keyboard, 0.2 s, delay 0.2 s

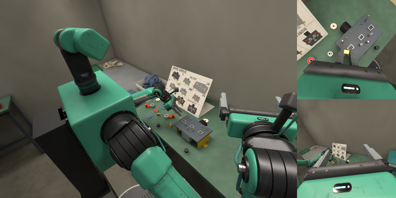R 208 274 331, 30 7 95, 95 8 -31, 110. L 82 703 827, 54 82 -19, -34 1 -94, 17. Base. Camera 851, -10 56 82, 98 18 0

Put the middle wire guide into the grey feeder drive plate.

L> d8 r3 s14 q8 x8
